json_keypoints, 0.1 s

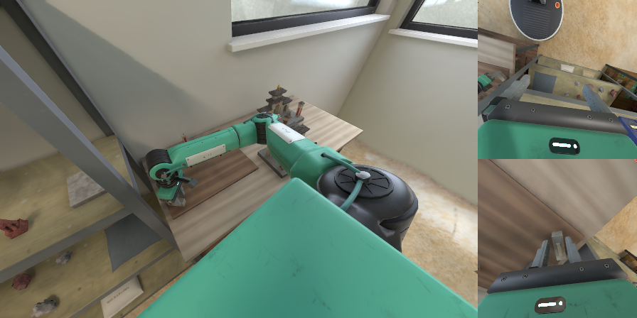R 495 -75 908, 0 0 -100, -68 73 0, 34. L 316 280 1222, 0 0 -100, 0 100 0, 110. Base. Head -41 48. Camera 114 -51 1477, 50 -44 -75, -66 -75 0
{"right": {"points": [494.2, -75.0, 1027.5, 512.8, -94.8, 907.6, 476.2, -55.6, 907.5]}, "left": {"points": [316.1, 280.2, 1341.6, 315.4, 345.2, 1221.6, 315.7, 215.2, 1221.6]}, "base": [0.0, 0.0, 0.000], "head": [-0.718, 0.840]}

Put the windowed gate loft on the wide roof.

{"right": {"points": [493.9, -74.4, 1016.7, 512.5, -94.1, 896.8, 475.8, -55.0, 896.7]}, "left": {"points": [316.3, 280.4, 1341.4, 315.6, 345.5, 1221.5, 315.9, 215.5, 1221.4]}}
